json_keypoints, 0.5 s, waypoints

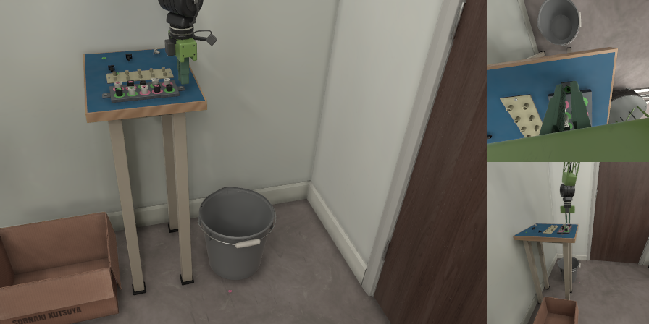R 935 -152 818, 0 0 -100, -62 -78 0, 12. Camera -46 -848 1401, 73 37 -58, 47 -88 4
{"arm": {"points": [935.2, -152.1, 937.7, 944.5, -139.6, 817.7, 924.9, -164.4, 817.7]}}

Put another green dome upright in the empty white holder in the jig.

{"arm": {"points": [922.5, -130.1, 967.9, 934.7, -121.6, 847.9, 909.7, -138.1, 847.9]}}
